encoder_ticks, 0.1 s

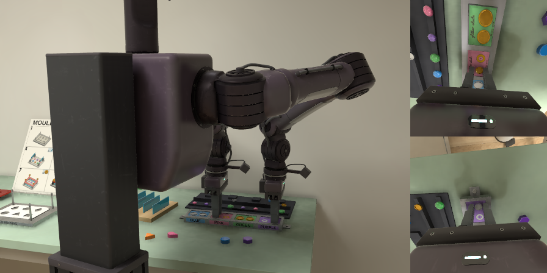R joints 101 35 -124 103 -61 2 54, 455 -167 31, 1 0 -100, -98 -22 0, 21. L joints 97 10 -118 98 -63 3 100, 418 8 31, 0 0 -100, -98 -22 0, 20. Torso joints 718. Base. Camera -701 -565 497, 86 47 -18, 48 -88 -1
3194,2442,634,3224,1357,2068,2663,21,3150,2162,707,3161,1334,2081,3182,20,718,0,0,2048

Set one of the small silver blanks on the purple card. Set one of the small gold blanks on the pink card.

3207,2447,641,3233,1345,2077,2666,26,3163,2168,719,3174,1322,2090,3189,25,718,0,0,2048
